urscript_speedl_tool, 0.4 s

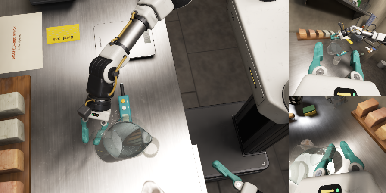R -149 812 232, -22 57 -79, -98 -14 16, 12. L 138 680 94, -87 7 48, 48 -5 88, 72. Camera 977, 0 91 40, 100 0 0

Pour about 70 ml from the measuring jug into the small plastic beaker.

speedl(in_tool([0.017, -0.012, -0.015, -0.14, 0.02, -0.27]), a=5) # right
rq_move(255) # right
speedl(in_tool([0.000, 0.000, 0.000, 0.00, 0.00, 0.00]), a=5) # left
rq_move(0) # left
